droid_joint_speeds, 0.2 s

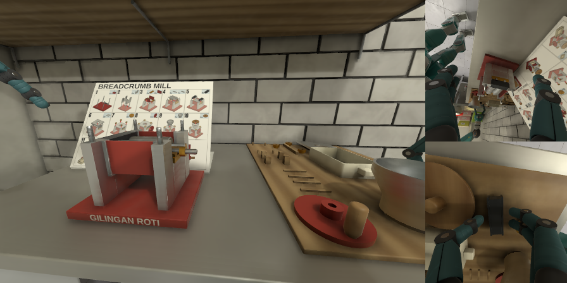R joints 58 121 -75 112 -71 61 18, 275 -542 39, -1 2 -100, -97 26 1, 43, tips 0 -30 145, 12 30 147, -12 30 146. L joints 96 67 -70 79 -58 87 28, 517 203 195, -6 -42 -91, 99 -13 0, 126, tips 0 75 146, 12 -74 146, -12 -74 147. Torso joints 479. Base. Head -20 14. Camera 196 -32 184, 91 -33 -24, -34 -94 0

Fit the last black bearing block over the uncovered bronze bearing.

[-0.01, -0.01, -0.01, 0.00, -0.01, -0.02, 0.01, 0.66, 0.000, 0.000, 0.000, 0.000, 0.000, 0.000, 0.000, 0.000, 0.000, 0.00, 0.00, 0.00, 0.00, 0.00, 0.00, 0.00, 0.00, 0.000, 0.000, 0.000, 0.000, 0.000, 0.000, 0.000, 0.000, 0.000, 0.000, 0.000, 0.000, 0.00, 0.00, 0.00]
